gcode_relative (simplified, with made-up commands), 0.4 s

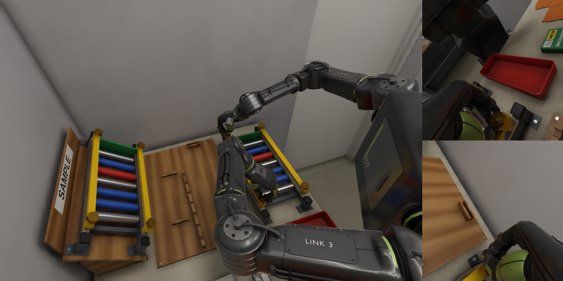R 535 -295 93, 1 0 -100, 91 -42 1, 0, tips 29 55 115, 21 60 125, 5 61 123, -10 43 56, -22 42 51. L 342 -27 93, -1 -1 -100, 100 7 -1, 7, tips 4 -41 119, 23 -68 126, 6 -58 124, -10 -43 56, -22 -42 51. Base. Camera 329 420 782, 26 -67 -70, -95 -31 -6

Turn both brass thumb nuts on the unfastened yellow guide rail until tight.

T1 G91 G1 X-0.2 Y1.1 Z0.4 A-0.2 B0.0 C-8.9 S0.0
T1 M100 (thumb) -8.0 -0.6 1.9
T1 M100 (index) 1.0 1.6 2.3
T1 M100 (middle) -0.1 1.6 1.8
T2 G91 G1 X-0.3 Y0.1 Z0.1 A0.0 B0.0 C0.0 S20.9
T2 M100 (thumb) -0.1 3.8 0.8
T2 M100 (index) -0.1 -4.2 0.6
T2 M100 (middle) -0.1 -4.1 0.3
